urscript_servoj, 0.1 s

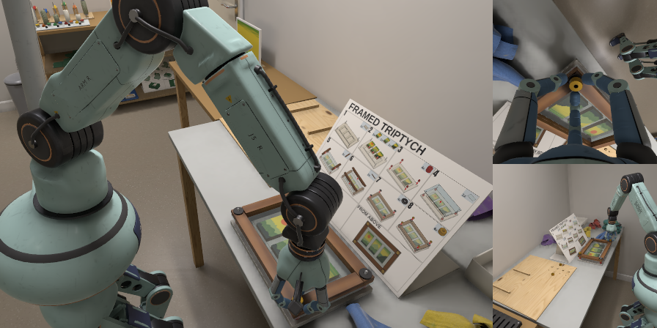R joints 51 37 98 10 40 -167, 310 -410 877, 0 0 -100, -32 95 0, 28, tips 0 -22 147, 19 11 147, -19 11 146. Torso joints 275. Base. Camera 63 -712 1478, 34 73 -59, 91 -42 -1
servoj([0.8911, 0.6524, 1.7139, 0.1680, 0.6918, -2.9141])
rq_move(205)
set_thumb([0.000, -0.022, 0.147])
set_index([0.019, 0.011, 0.147])
set_middle([-0.019, 0.011, 0.146])
set_torso([0.275])
set_base([0.000, 0.000, 0.0000])

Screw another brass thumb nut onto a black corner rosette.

servoj([0.8910, 0.6525, 1.7136, 0.1678, 0.6920, -2.8977])
rq_move(223)
set_thumb([0.000, -0.016, 0.147])
set_index([0.015, 0.009, 0.147])
set_middle([-0.015, 0.009, 0.146])
